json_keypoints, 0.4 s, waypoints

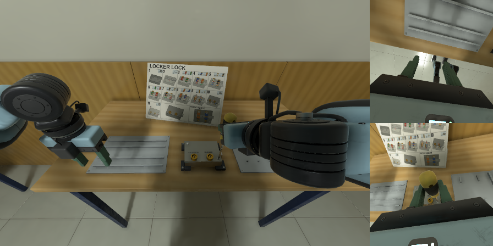R 480 -127 198, 82 11 -56, 14 -99 0, 33. L 411 261 126, 0 0 -100, 0 -100 0, 60. Base. Head 0 40. Camera 209 1 442, 77 0 -64, 0 -100 0
{"right": {"points": [381.4, -141.0, 265.9, 475.9, -101.1, 198.2, 483.3, -153.5, 198.4]}, "left": {"points": [411.4, 261.5, 245.5, 411.3, 221.4, 125.6, 411.2, 301.3, 125.5]}, "base": [0.0, 0.0, 0.000], "head": [0.001, 0.699]}

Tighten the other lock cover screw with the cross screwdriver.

{"right": {"points": [384.5, -143.1, 282.0, 479.6, -113.5, 214.3, 483.6, -133.1, 214.4]}, "left": {"points": [410.6, 261.3, 244.6, 410.9, 221.3, 124.6, 411.6, 301.2, 124.6]}, "base": [0.5, -0.4, 0.000]}
